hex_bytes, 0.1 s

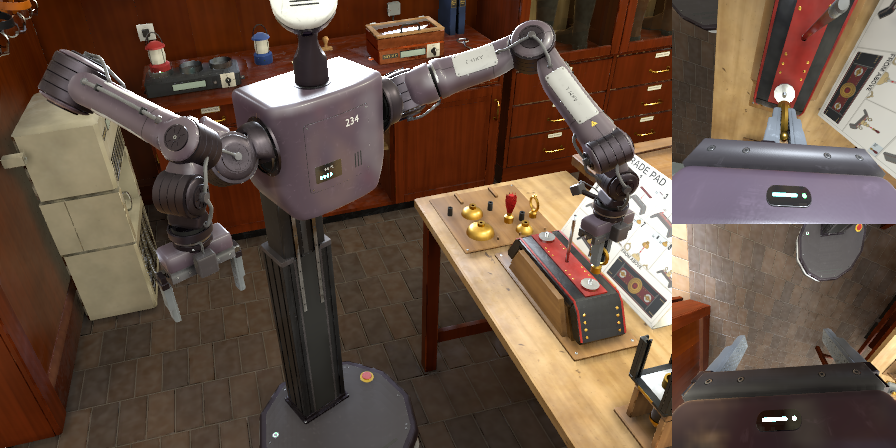R -265 653 753, 0 100 0, 81 0 59, 110. L 535 863 1053, 0 100 0, 89 0 45, 9. Base. Camera 1061, -4 57 82, 100 7 0

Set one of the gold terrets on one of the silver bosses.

8008008008008008000007FE805809800800800FFA800800800
